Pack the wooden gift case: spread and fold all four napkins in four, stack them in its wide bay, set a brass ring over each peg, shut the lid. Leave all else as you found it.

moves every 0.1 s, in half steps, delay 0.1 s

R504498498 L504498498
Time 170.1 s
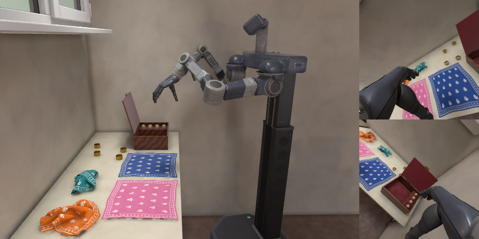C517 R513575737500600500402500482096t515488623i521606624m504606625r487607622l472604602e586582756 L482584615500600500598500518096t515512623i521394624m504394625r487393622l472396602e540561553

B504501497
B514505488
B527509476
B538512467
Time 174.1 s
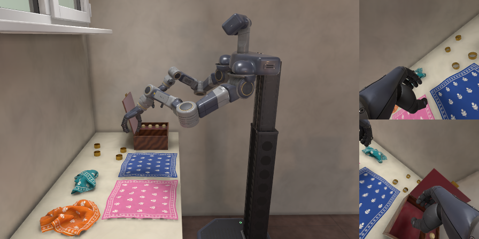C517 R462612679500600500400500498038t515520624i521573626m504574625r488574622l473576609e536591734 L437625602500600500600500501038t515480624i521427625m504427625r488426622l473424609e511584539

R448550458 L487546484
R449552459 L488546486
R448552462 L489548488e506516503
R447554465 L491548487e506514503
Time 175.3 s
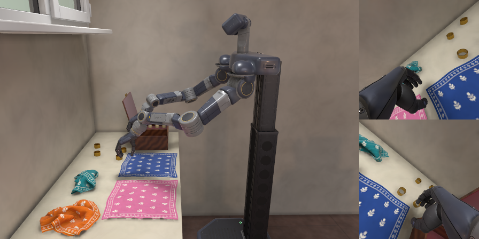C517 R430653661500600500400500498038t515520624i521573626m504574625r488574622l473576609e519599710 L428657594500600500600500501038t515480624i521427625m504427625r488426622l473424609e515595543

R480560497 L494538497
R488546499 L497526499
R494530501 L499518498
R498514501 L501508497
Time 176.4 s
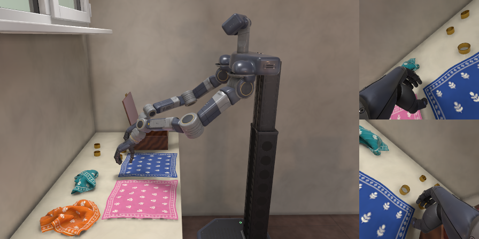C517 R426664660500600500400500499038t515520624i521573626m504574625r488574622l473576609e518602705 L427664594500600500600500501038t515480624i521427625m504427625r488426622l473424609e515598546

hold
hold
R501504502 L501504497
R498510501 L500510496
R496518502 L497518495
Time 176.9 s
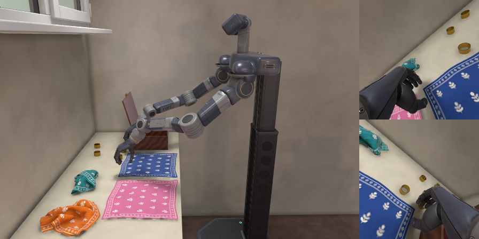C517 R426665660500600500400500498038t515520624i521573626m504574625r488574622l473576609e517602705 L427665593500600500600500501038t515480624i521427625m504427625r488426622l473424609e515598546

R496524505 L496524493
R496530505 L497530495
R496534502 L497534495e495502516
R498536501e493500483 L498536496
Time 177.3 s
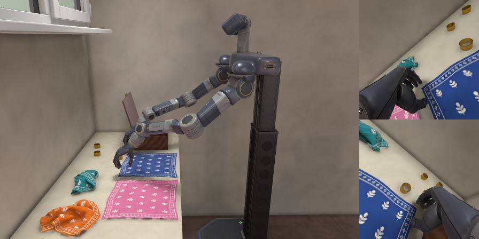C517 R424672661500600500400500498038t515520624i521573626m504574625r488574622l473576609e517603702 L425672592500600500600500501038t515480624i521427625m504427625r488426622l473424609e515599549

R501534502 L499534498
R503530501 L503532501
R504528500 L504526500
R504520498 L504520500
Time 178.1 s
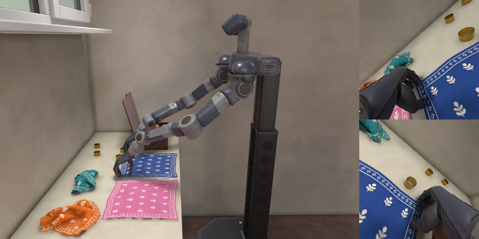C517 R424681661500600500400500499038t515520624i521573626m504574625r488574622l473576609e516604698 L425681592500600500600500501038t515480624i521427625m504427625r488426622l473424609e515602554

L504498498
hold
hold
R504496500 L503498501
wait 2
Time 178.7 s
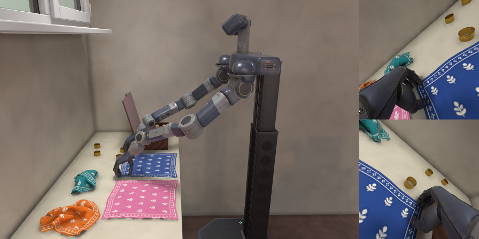C517 R424681661500600500400500499038t515520624i521573626m504574625r488574622l473576609e517604698 L425681592500600500600500501038t515480624i521427625m504427625r488426622l473424609e515602554

hold
R504502498 L502502499
R504504498 L502506499
L504504500
R503500501
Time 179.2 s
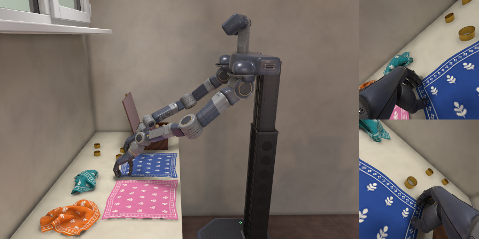C517 R424682661500600500400500499038t515520624i521573626m504574625r488574622l473576609e517605698 L425682592500600500600500501038t515480624i521427625m504427625r488426622l473424609e515602554

hold
hold
R502500499 L503502501
R502504499 L503504501
hold
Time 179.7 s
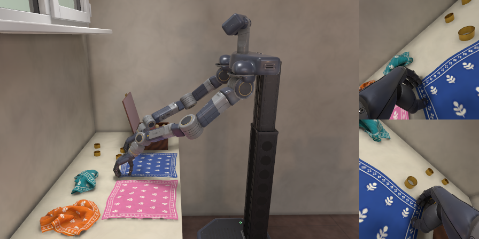C517 R424682661500600500400500499038t515520624i521573626m504574625r488574622l473576609e516605697 L425682592500600500600500501038t515480624i521427625m504427625r488426622l473424609e515602555

R504502500i500501500 Lm500499500
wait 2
Rt500504500i500495500m500496500r500496500l500496500 Lt500495500i500503500m500504500r500504500l500504500
Rt500505500r500495500l500495500 Li500504500r500505500l500505500
Ri500494500m500495500r500495500l500495500 Li500504500m500505500r500505500l500505500
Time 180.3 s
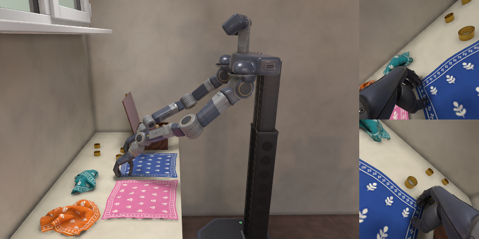C517 R424682661499600500400499499035t515522624i521571626m504572625r488572622l473574609e516605697 L425682592500600500600500501036t515479625i521428625m504428625r488428622l473426609e515602555

Rt500504500i500494500m500495500r500495500l500495500 Lt500495500i500504500m500505500r500505500l500505500
Rt500504500i500494500m500495500r500495500l500495500 Lt501495500i500504500m500505500r500505500l500505500
Rt500504500i500494500m500495500r500495500l500495500 Lt501494500i500504500m500505500r500505500l500505500
Rt500504500i500493499m500495500r500495500l500495500 Lt501494500i500504500m500505500r500505500l500505500
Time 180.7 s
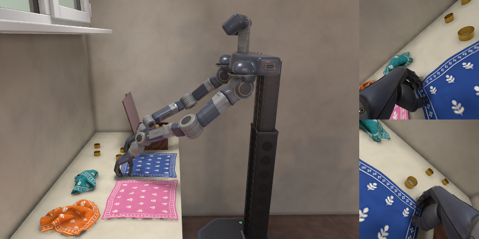C517 R424682661499600500400499499023t515527624i521565626m504566625r488566622l472568609e516605697 L425682592500600500600500501027t514476625i521433625m504435625r488435622l472432609e515602555

Rt500504500i500493499m500495500r500495500l500495500 Lt500494499i500504500m500505500r500505500l500505500
Rt500504500i500494500m500495500r500495500l500495500 Lt500493499i500505500m500505500r500505500l500505500
Rt500505500i500496500m500495500r500495500l500495500 Li500505500m500505500r500505500l500505500
Rt500505500i500495500m500495500r500495500l500495500 Lt500496500i500505500m500505500r500505500l500505500
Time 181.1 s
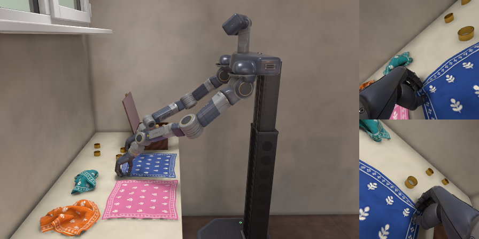C517 R424682661500600500400500499013t515530625i521558626m504560625r488560622l472562609e516605697 L425682592500600500600500501015t515469624i521437625m504440625r488441622l472439609e515602555

Rt500505500i500494500m500495500r500494500l500495500 Lt500496500i500505500m500505500r500505500l500505500
Rt500506500m500495500r500494500l500495500 Lt500496500i500505500m500505500r500505500l500505500
Rt500506500i500494500m500495500r500494500l500495500 Lt500495500i500505500m500505500r500505500l500505500
Rt500506500i500494499m500495500r500494500l500495500 Lt500494500i500506500m500506500r500506500l500505500
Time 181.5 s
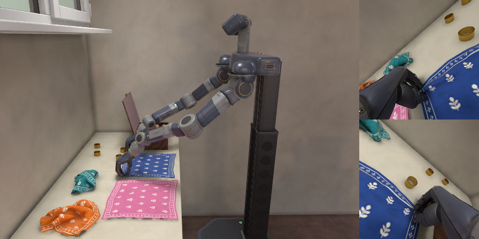C517 R424682661500600500400500499001t515537625i521552626m504553625r488552622l472555609e516605697 L425682592500600500600500501008t515467625i521443626m504446626r488447622l472445609e515602555

Rt500506500m500495500r500495500l500495500 Lt500493500i500507500m500506500r500506500l500505500
Rt500507500m500494500l501496500 Lt500497499i500508499m500507499l501504500
Rt502518493i499488495m500495497 Lt501488496i500509497m500504498
Rt504533484i498480491m501491494 Lt503472489i499517493m501507496
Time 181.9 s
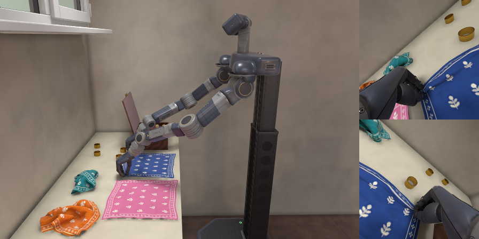C517 R424682661500600500400500498000t515538626i521552626m504550627r487547622l472550609e516605697 L425682592500600500600500501002t515466625i521446627m504451626r488453622l472450609e515602555

Rt506544474i496474487m501487492l500499500 Lt505459480i498523489m501510494
Rm501487493 Lt505459478i497523489m501511494
hold
Li497524488
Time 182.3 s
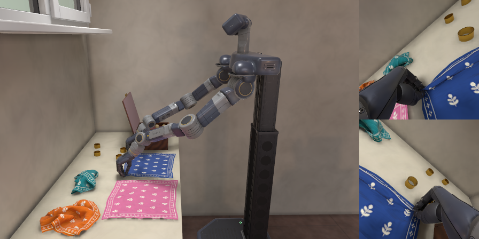C517 R424682661500600500400500498000t515539625i522550626m507550626r488547622l472549609e516605697 L425682593500600500600500501000t516460624i521447626m504452625r488453622l473451609e515602555

hold
Li497526487m501513493
hold
R505496502 L505500497500500500500m501512493
R507490501501500502500 L507492496t504460477
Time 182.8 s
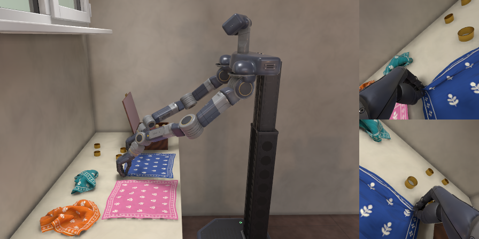C517 R424682661500600500400500498000t515539625i522550626m508550626r488547622l472549609e517605697 L425682593500600500600500501000t516459624i522447626m503453625r488453622l473451609e515602554

R510480502500500504500 L512482496499500503500
R514470501500500504500 L514472497498500505500
R519464501500500504500 L520464499501500506500
R522462502499500507500 L522462499501500506500e513498468
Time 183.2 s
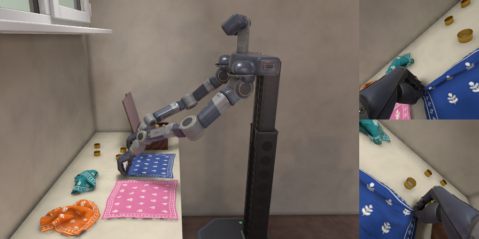C517 R426678661497600500400497498000t515539625i522550626m508550626r488547622l472549609e520606702 L427678592497600500600503501000t517458624i522446627m504453625r488453622l473451609e518603548

R522464502499500507500 L524464498499500507500e513498470
R523466501501500506500e519504526 L524466498499500507500e516504471
R528468501501500506500e520506525 L527468499499500507500e520508474
R530470502500500509500e527510524 L529468498500500509500e523508474
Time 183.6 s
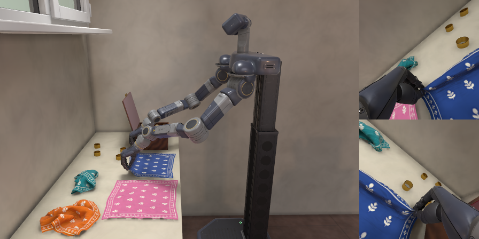C517 R431670661492600500400492498000t515539625i522550626m508550626r488547622l472549609e525608709 L432670592492600500600508501000t517458624i522446627m504453625r488453622l473451609e522604541

R532472501500500509500 L531470499500500509500
R535474502500500509500 L536474499499500507500
R535476502500500509500 L536476499500500509500
R537478501500500509500 L538478498500500509500
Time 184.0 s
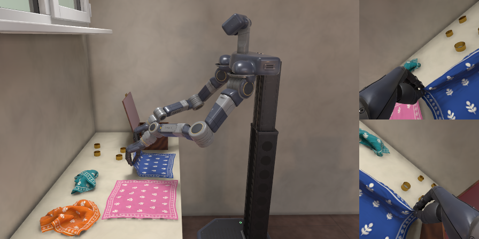C517 R437664661485599500401485499000t515539625i522550626m508550626r488547622l472549609e533612713 L438664592485599500599515501000t517458624i522446627m504453625r488453622l473451609e529607536

R539480502500500509500 L540482499500500509500
R539484502500500509500m497488493 L540484499500500509500
R537488501500500509500 L536486499500500509500m502511494e530514488
R532490501499500507500 L531488499499500507500e524510489
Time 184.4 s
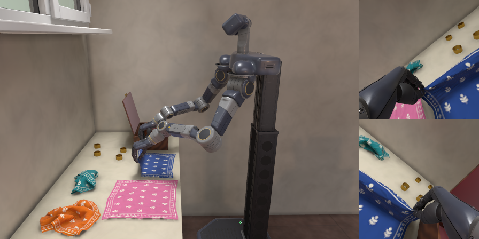C517 R445660661478598500402478499000t515539625i522550626m508550626r488547622l472549609e543617714 L446660593478598500598522501000t517458624i522446627m504453625r488453622l473451609e537611533

R525494500500500504500 L525494500498500505500e520508494
R519496501500500504500 L518498500500500504500e514506497
hold
L504498500
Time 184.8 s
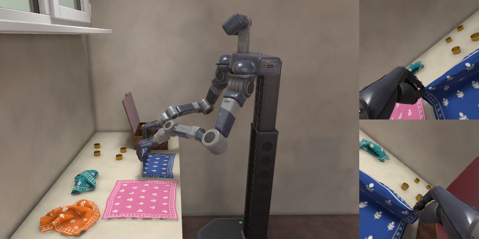C517 R450659661474597500403474499000t515539625i522550626m508550626r488547622l472549609e548619714 L450659593474596500596526501000t517458624i522446627m503454625r488453622l473451609e540612532

hold
hold
hold
R509498500 L508500498
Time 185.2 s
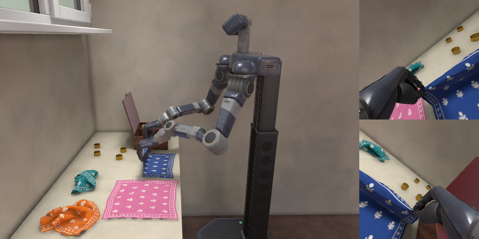C517 R449659661474597500403474499000t515539625i522550626m508550626r488547622l472549609e548619714 L450659593474597500597526501000t517458624i522446627m503454625r488453622l473451609e540612532

R517498498501500502500 L514502497499500503500
R526502497500500504500 L523502497500498504500
R531504499500500504500e534510500 L529502496500500504500
R538506498501500506500e540512499 L534506495499500507500
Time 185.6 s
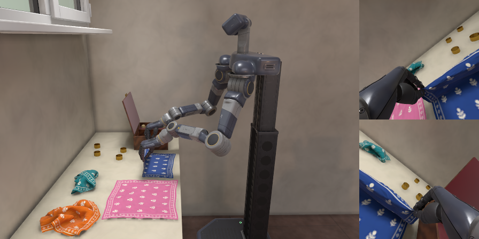C517 R454659661472596500404472499000t515539625i522550626m508550626r488547622l472549609e554621714 L455660592472596500596528501000t517458624i522446627m503454625r488453622l473451609e545615531

R542508498499500507500 L536508495499500507500
R545510499499500507500 L538510495499500507500
R544510497501500506500 L538512495499500507500
R542514498501500506500 L538514495500500509500
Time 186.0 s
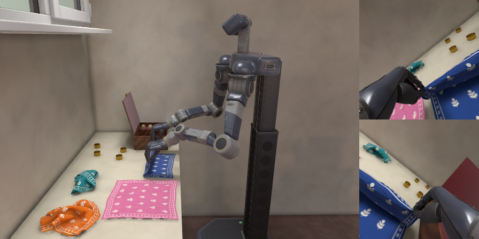C517 R463661660467594500406467499000t515539625i522550626m508550626r488547622l472549609e565624712 L462662591466594499594534501000t517458624i522446627m503454625r488453622l473451609e555618531

R541516496500500509500 L536516495500500509500
R541520496500500509500 L536520495499500507500
R539522497499500507500 L534522495499500507500
R538524498499500507500e518488520 L532524496500500509500
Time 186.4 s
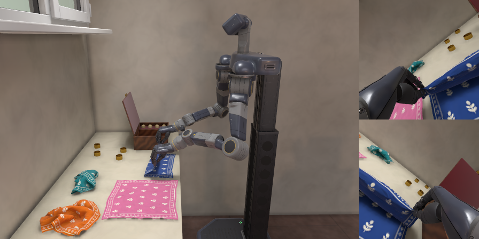C517 R471665659461592499408461499000t515539625i522550625m508550625r488547622l472549609e574624713 L469666591460592499592540501000t517458624i522446627m503454625r488453622l473451609e564620530

R538526498500500509500e506484528 L532526496500500509500
R536528499501500506500e499482528 L530526497501500506500
R536528499501500506500e494484526 L529526496501500506500
R533528498499500507500e488484524 L528528497499500507500
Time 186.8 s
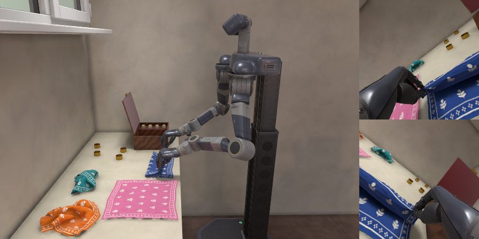C517 R478671659455589500411455499000t515539625i522550625m508550625r488547622l472549609e574620719 L476671590455589500589545501000t517458624i522446627m503454625r488453622l473451609e570620529

R533530498499498507500e484486520 L528528497499500507500
R529526498501498506500e479488516 L525524496500500504500
R524524498500500504500e475490513 L520522496500498504500
R520520499e454484516 L514518497500498504500
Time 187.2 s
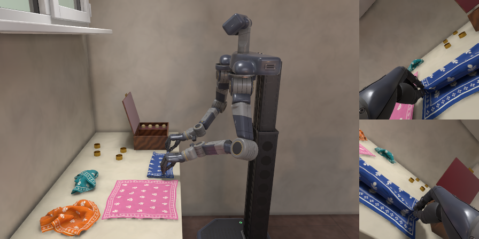C517 R484677658451587499413451499000t515539625i522549625m508550625r488547622l472549609e570618723 L480677590451587500587549501000t517458624i522445627m503454625r488453622l473451609e572620529

R512512501501500502500e435478519 L511512499499500503500
R505504502501500502500e452484512 L506506499
Re481494503
Rt506543476
